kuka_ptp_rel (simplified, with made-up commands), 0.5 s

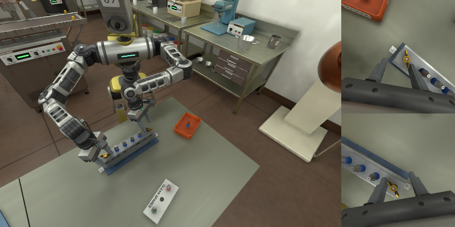R joints 69 36 -56 72 -102 87 -33, 578 -207 100, 16 30 -94, 88 -47 0, 52. L joints 92 5 -96 89 -103 98 130, 449 1 100, 23 25 -94, 73 -69 0, 52. Torso joints 410. Base. Camera 969 -89 741, -63 27 -73, 35 94 4

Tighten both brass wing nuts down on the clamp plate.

R: PTP_REL {A1 -2.53, A2 4.81, A3 0.88, A4 7.82, A5 1.12, A6 0.14, A7 3.08}
L: PTP_REL {A1 -0.16, A2 -0.48, A3 -0.33, A4 -5.77, A5 -0.69, A6 -1.53, A7 -5.09}
